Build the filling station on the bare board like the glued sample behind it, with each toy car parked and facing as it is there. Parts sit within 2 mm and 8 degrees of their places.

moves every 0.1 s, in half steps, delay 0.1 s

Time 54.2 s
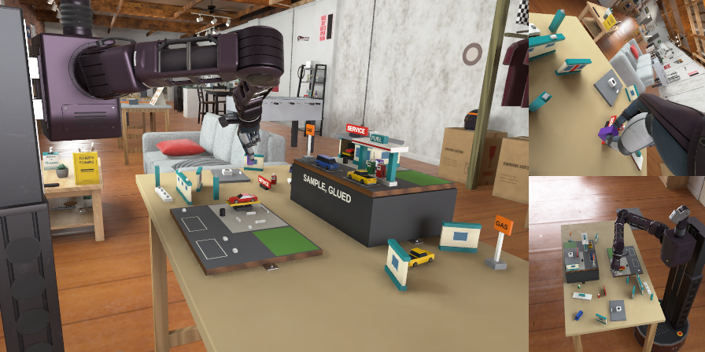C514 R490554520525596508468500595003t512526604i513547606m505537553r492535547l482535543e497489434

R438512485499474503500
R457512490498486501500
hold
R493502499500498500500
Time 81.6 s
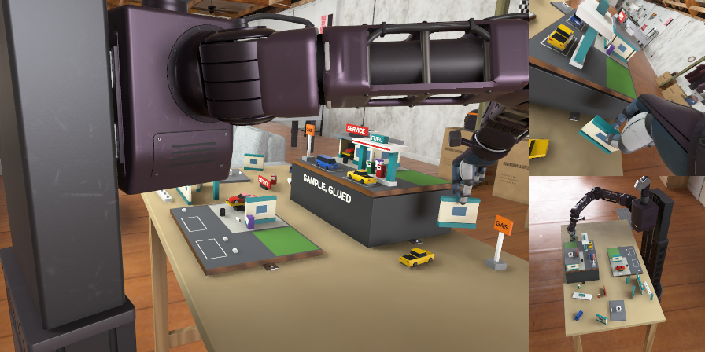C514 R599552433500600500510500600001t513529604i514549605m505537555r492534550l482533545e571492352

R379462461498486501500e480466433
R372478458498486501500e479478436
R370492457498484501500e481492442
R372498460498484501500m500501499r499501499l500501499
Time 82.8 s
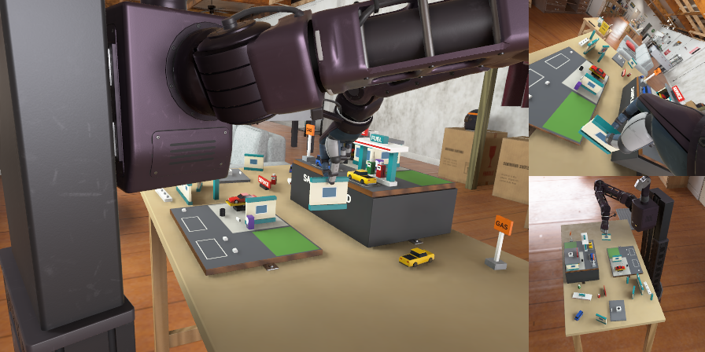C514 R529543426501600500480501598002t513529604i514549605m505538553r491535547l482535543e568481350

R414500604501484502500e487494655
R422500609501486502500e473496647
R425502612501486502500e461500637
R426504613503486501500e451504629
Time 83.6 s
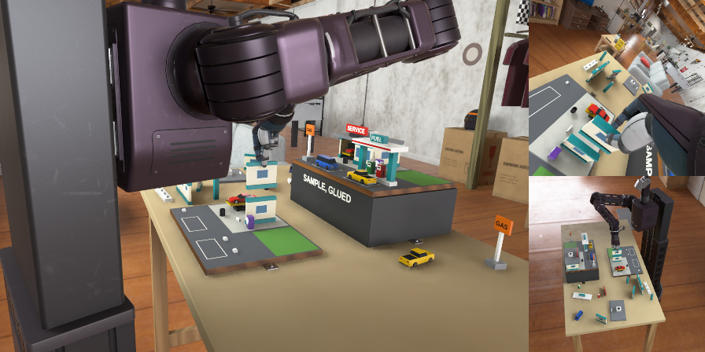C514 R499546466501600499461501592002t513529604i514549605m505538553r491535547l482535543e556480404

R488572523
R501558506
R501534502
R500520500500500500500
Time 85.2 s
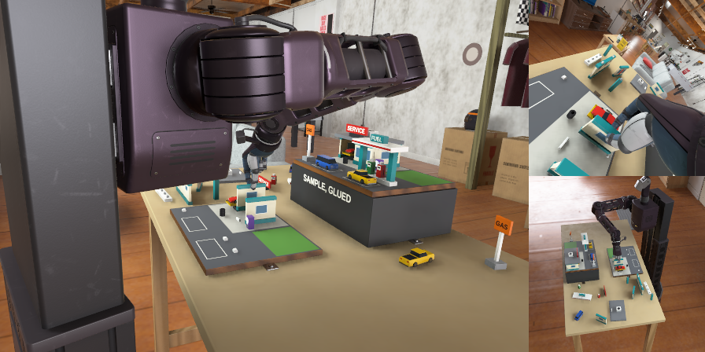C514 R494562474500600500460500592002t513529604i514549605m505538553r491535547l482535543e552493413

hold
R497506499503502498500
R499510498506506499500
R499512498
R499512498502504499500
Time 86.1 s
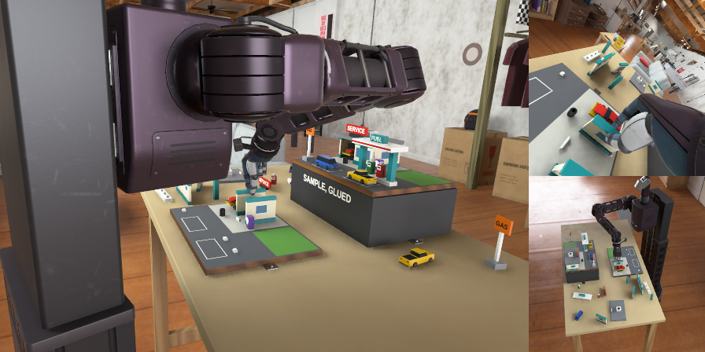C514 R494565474501600502463498593002t514529604i514549605m505538553r491536547l482535543e553498413

hold
hold
R497502499
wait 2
Rt501508498i501492498
Rt500502499i500498499
Rt500499500i500501500
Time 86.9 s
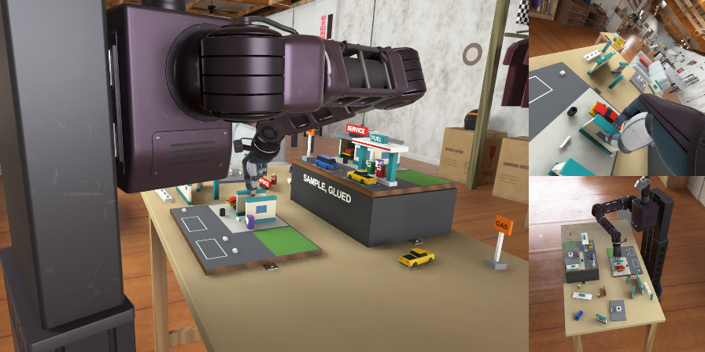C514 R494566474501600503463498593002t513529604i513549606m505538553r491536547l482535543e553498413

Rt500496500i500503500
Rt501495500i500505500m500500501
Rt500484500i500517499m500501503r500500503l501498502
Rt499487500i499514500m500499504r500498505l500499505
Rm500498507r500499503l500499503
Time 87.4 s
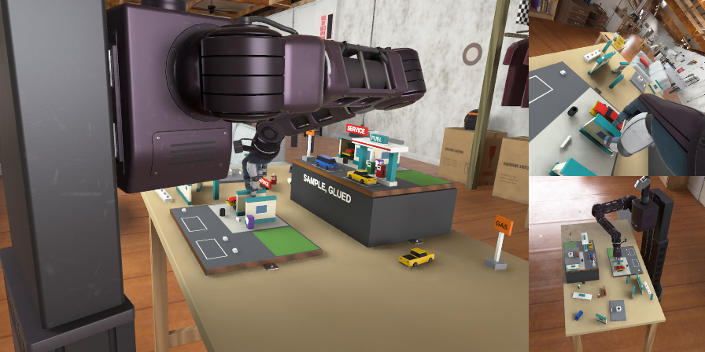C514 R494566474501600502463498593013t514522604i513556605m505538554r491536548l482534543e553498413

Rr500498503l500500502
Rt500499500m500500504r500499504l500500501
R498496501m500500503
R497482499r500500502l500500501
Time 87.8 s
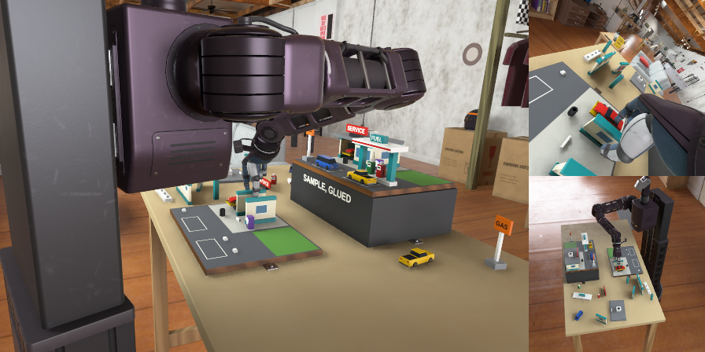C514 R494566474501600502463498593026t512513604i512566605m505537560r491534553l482533547e553498413

R499464498r500500501l501500501
R500448496l501500501
R505444488l500500501
R516448468l500500501e521452468
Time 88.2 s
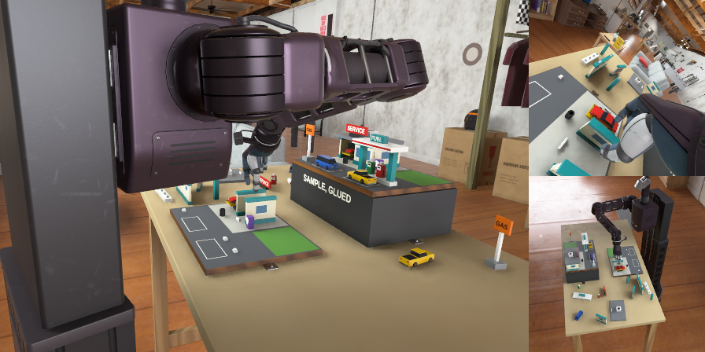C514 R494560473501600503463498593026t513513604i512566605m505536562r492534555l482533548e553494412

R529460449l500500501e533458449
R531484445
R525504456l500500501
R513510474
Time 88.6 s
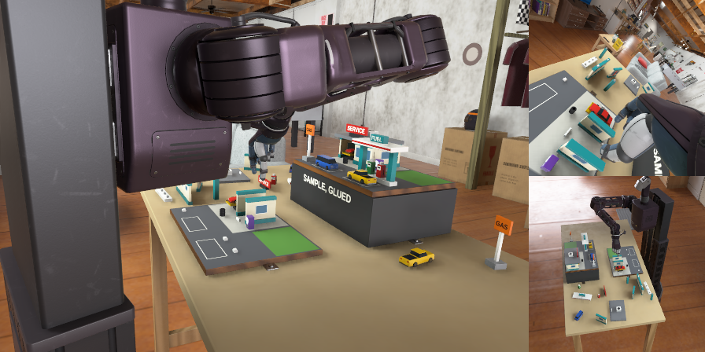C514 R499553465501600503463498593026t513513604i512566605m505536562r492534555l482533549e558487404

hold
R497502499500500500500
hold
hold
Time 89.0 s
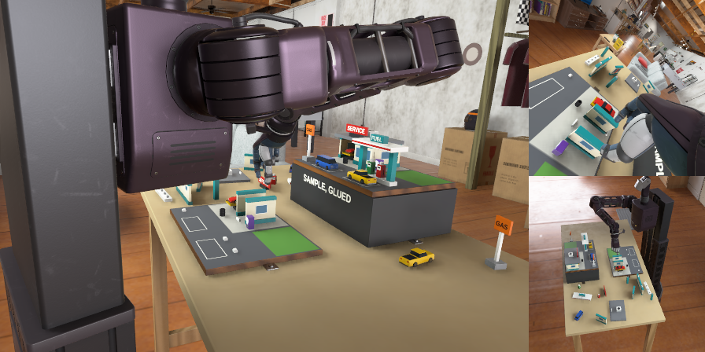C514 R501554462501600503463498593026t513513604i512566605m505536562r492534555l482533550e560488401

hold
B501504504
B505513514
B510526528
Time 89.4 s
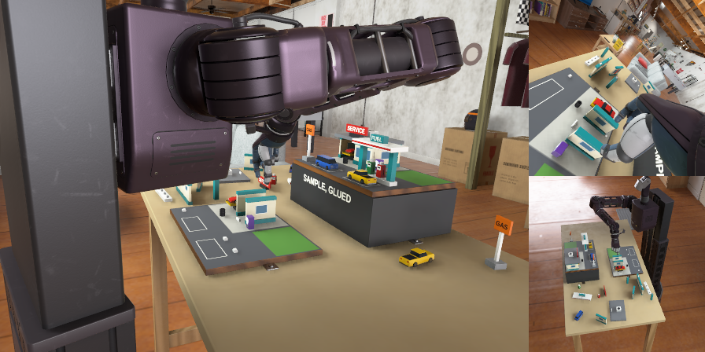C514 R500554463501600503462497593026t513513604i512566605m505536562r492534555l482533550e560488402

B515539542
B518550553
B520557560
B520560563
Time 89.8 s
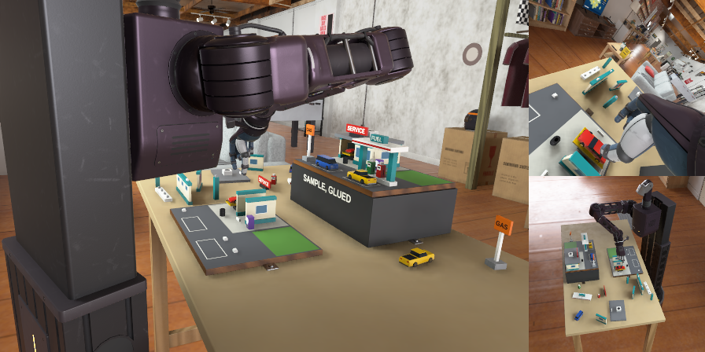C514 R483554486500600503451498587026t513513604i512566605m505536562r492534555l482533550e552488428

B520560564
B519556560
B517549553
B514540543
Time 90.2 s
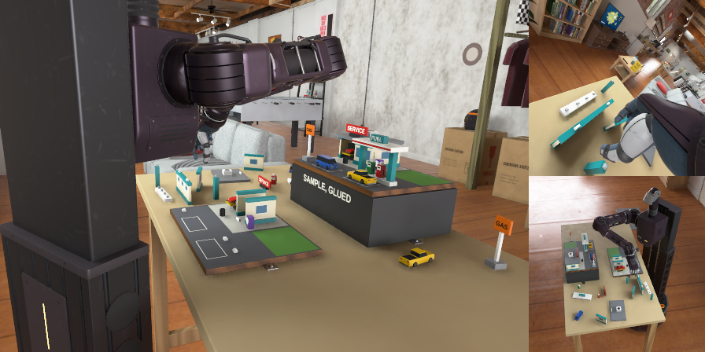C514 R454554513500600503436498577026t513513604i512566605m505536562r492534555l482533550e532488469

B511528531
B506515516
B504507508
B509510513
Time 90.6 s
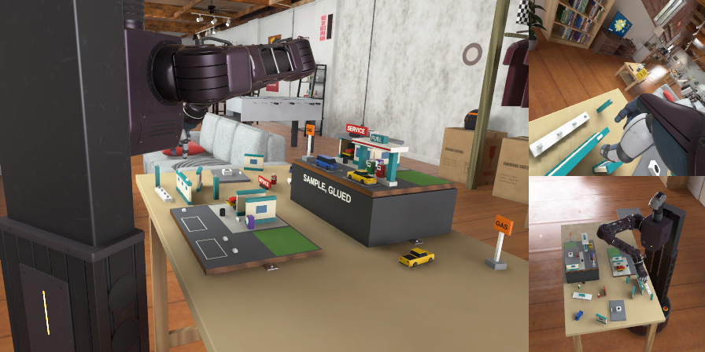C514 R440554523500600503430498572026t513513604i512566605m505536562r492534555l482533550e519488489

B519519527
B528530541
B535540552
B540546559
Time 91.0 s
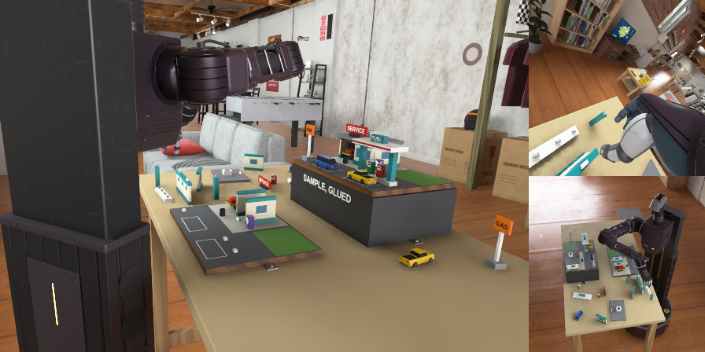C514 R429554535499600503424497565026t513513604i512566605m505536562r492534555l482533550e511488504

R497500502 B541548562
B541549563
B539546559
B535540553
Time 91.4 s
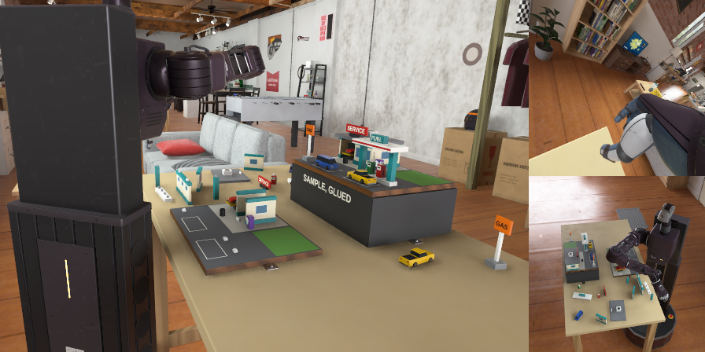C514 R400554558499600503414498551026t513513604i512566605m505536562r492534555l482533550e487488542

B529533544
B521523531
B512513517
hold
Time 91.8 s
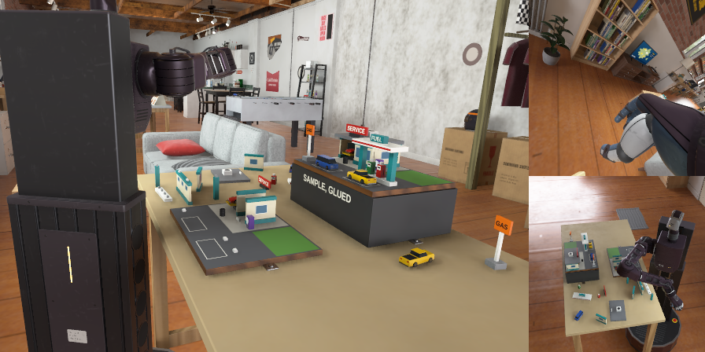C514 R379554570499600502409498540026t513513604i512566605m505536562r492534555l482533550e465488566

hold
hold
hold
hold
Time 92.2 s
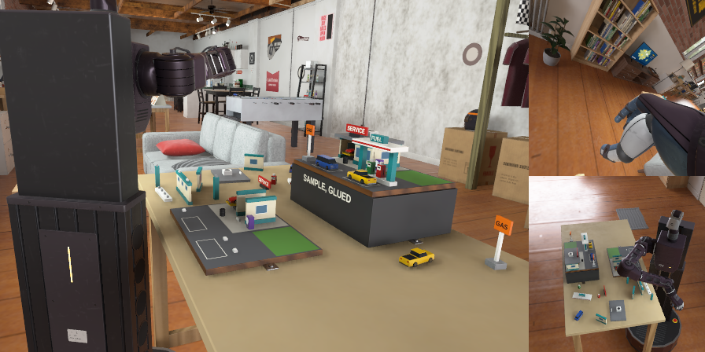C514 R379554569499600503408497540026t513513604i512566605m505536562r492534555l482533550e464488567

hold
hold
hold
R525500504500502500500
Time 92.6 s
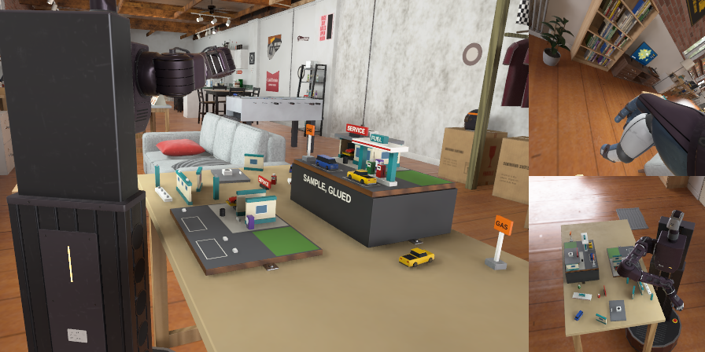C514 R379554570499600503408498540026t513513604i512566605m505536562r492534555l482533550e464488568

R553500511500506500500
R583500517500514500500
R598498518500522500500
R604498521500532500500e593500454
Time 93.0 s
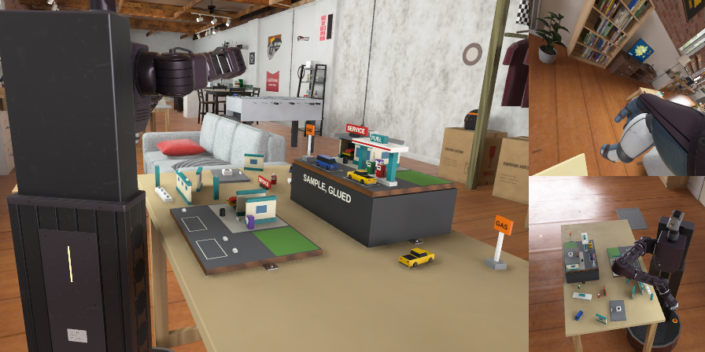C514 R390554572499600503411497545026t513513604i512566605m505536562r492534555l482533550e473488565

R604500521499542498500
R599500520499550498500
R591500517499554498500
R586500518500556500500
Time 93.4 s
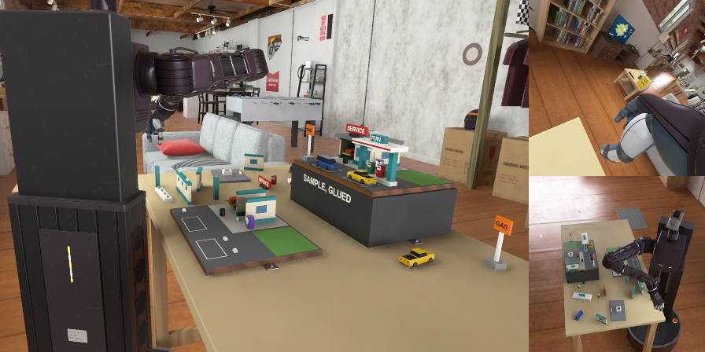C514 R410554576499600502427498569026t513513604i512566605m505536562r492534555l482533550e490489555

R587500519499556498500
R587500519499556498500e546504455
R586500518499556498500e538502458
R586500518500556500500e534502458
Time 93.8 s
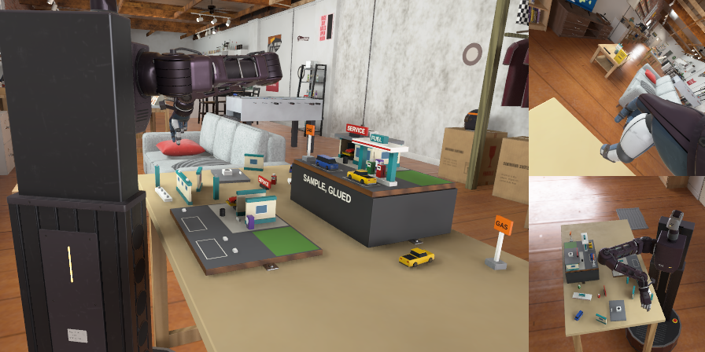C514 R427554580500600502458498591026t513513604i512566605m505536562r492534555l482533550e501492546

R586498518500556500500
R585498520500556500500
R587500519499556498500
R587500519499556498500
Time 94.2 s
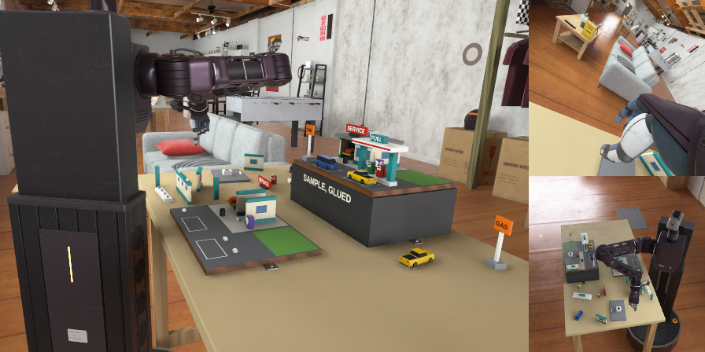C514 R445554583500600501494499600026t513513604i512566605m505536562r492534555l482533550e507493538

R586498518499554498500e515490473
R584498519499556498500e511482480
R584498519502556499500e510478481
R584500519502556499500e505482485
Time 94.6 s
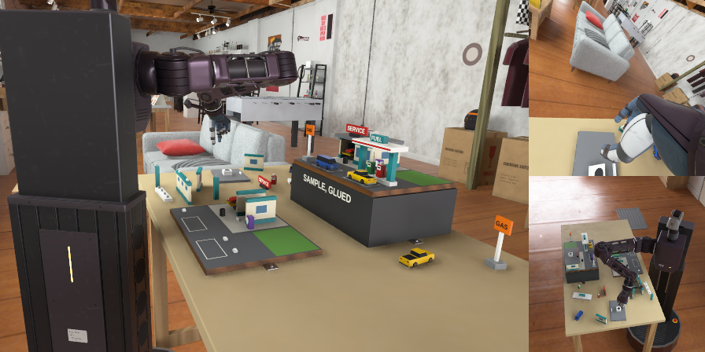C514 R462554587501600500531499595026t513513604i512566605m505536562r492534555l482533550e511492532

R589500518500556500500e505486485
R586498518499556498500e502484492
R586498518499556498500e500486496
R584498519500554500500e501490495
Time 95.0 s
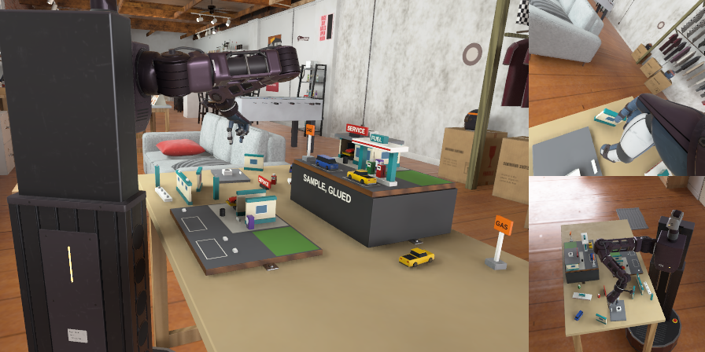C514 R479554590501600500564499577026t513513604i512566605m505536562r492534555l482533550e512489529

R587498519500556500500e497488502
R586500518500556500500e496488505
R586498518501556497500e491486512
R586498518502556499500e488486516
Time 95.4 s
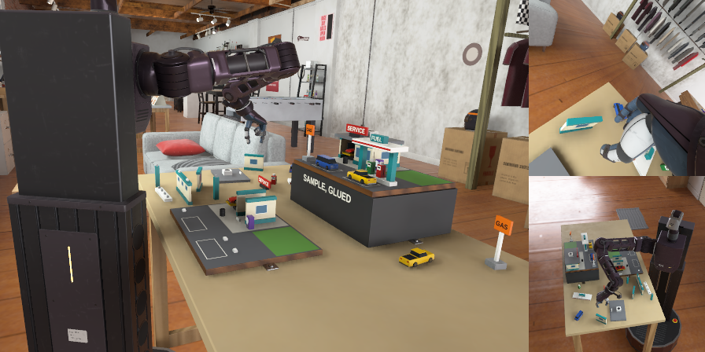C514 R496554594500600500588500548026t513513604i512566605m505536562r492534555l482533550e512486530

R587500519500556500500e483486523
R587502519500554500500e484498525
R586506518499554498500e481506531
R586514518501556497500e478516538
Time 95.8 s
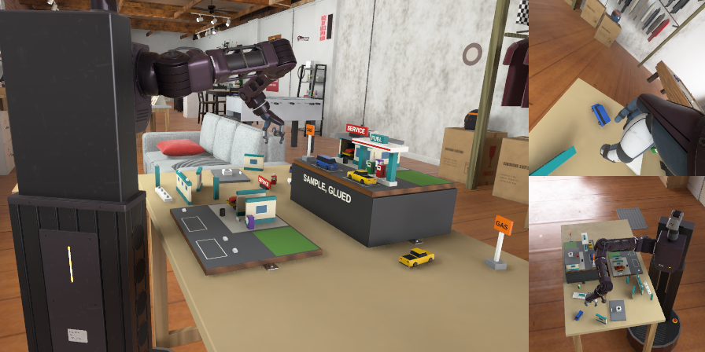C514 R513555597499600499599501513026t513513604i512566605m505536562r492534555l482533550e509484533

R582522518502552499500
R576536516502544499500
R565544513502534499500
R543546507501520497500
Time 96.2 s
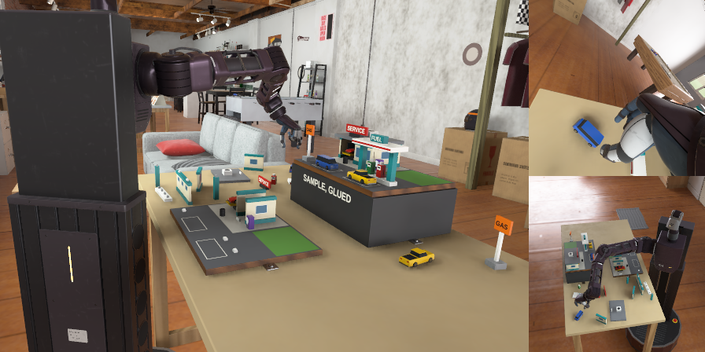C514 R529560601499600500598501481026t513513604i512566605m505536562r492534555l482533550e505489541

R523538503
R507524501500502500500
R502514499
hold
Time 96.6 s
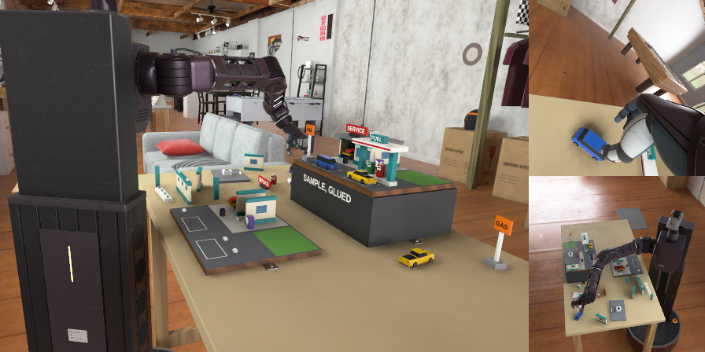C514 R534567602499600500597500474026t513513604i512566605m505536562r492534555l482533550e502496545

hold
hold
R489522504501498497500
R483546510
R483556510
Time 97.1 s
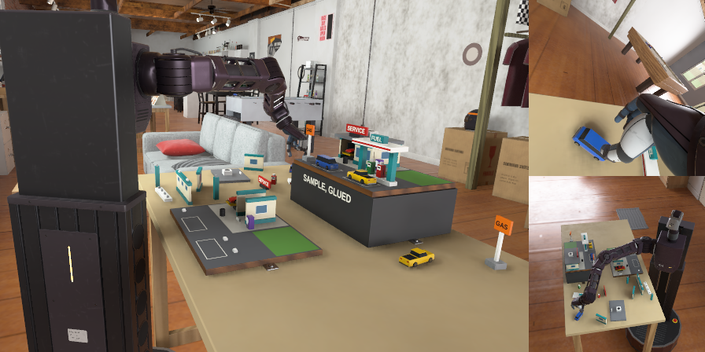C514 R534568602500600500597500474026t513513604i512566605m505536562r492534555l482533550e501497546

R491544505
R496530500
R499520498
R498512497
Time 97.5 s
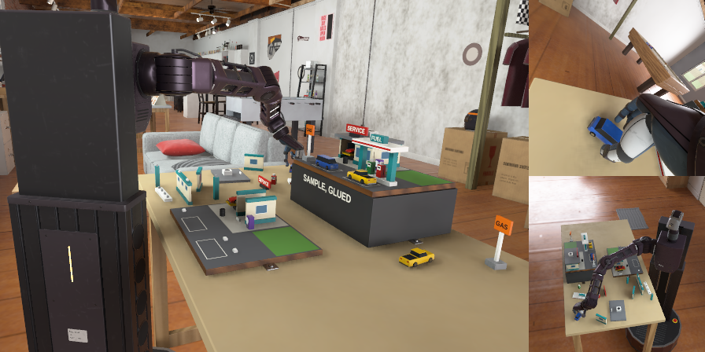C514 R532578604500600500597499475026t513513604i512566605m505536562r492534555l482533550e498503549

hold
R497500499
hold
hold
hold
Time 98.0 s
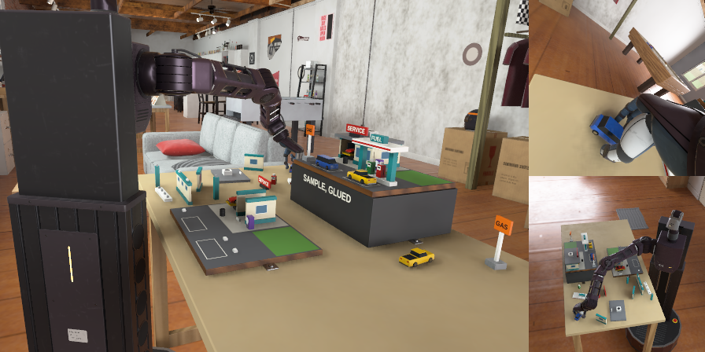C514 R532580604500600500597500475026t513513604i512566605m505536562r492534555l482533550e498505549

Rt500505500i500495500
hold
Ri500495500
Rt500504500i500494500
Rt500504500i500494500
